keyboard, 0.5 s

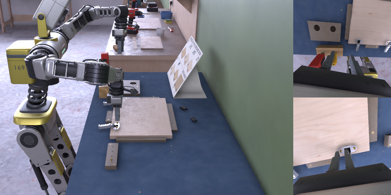R -129 736 1470, 0 100 0, 2 0 -100, 16. L -136 525 1855, -3 100 -5, -13 -5 -99, 45. Base. Camera 1647, 0 40 92, 100 -1 0

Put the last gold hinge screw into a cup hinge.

R> r7 s93 z3 L> a13 r5 w30 k2 e20 l3 z12
